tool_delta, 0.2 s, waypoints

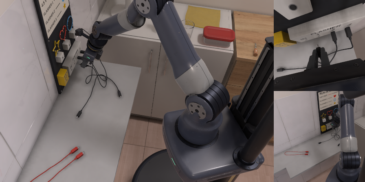R -201 895 921, -43 90 7, 18 1 98, 11. Base. Camera 990, 3 76 65, 100 -4 0

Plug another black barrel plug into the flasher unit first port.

R501500509500500500489 B500500500
